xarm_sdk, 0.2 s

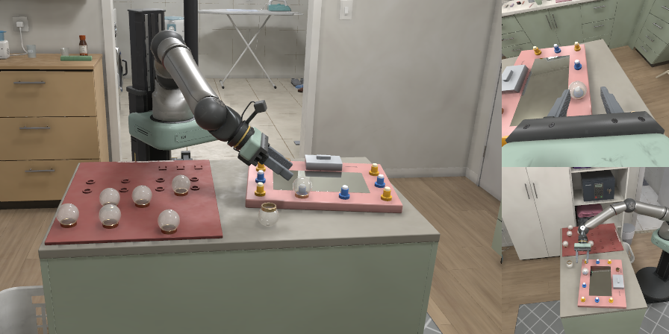R 798 -149 101, 54 61 -58, 75 -67 0, 58. Base. Camera 1679 -988 563, -72 60 -35, 63 78 3
arm.set_servo_cartesian([797.7, -148.6, 101.0, 179.8, -54.5, 48.4])
arm.set_gripper_position(445)
base.move(0.0, 0.0, 0.0)

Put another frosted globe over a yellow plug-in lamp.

arm.set_servo_cartesian([779.8, -200.7, 108.0, 180.4, -54.1, 46.4])
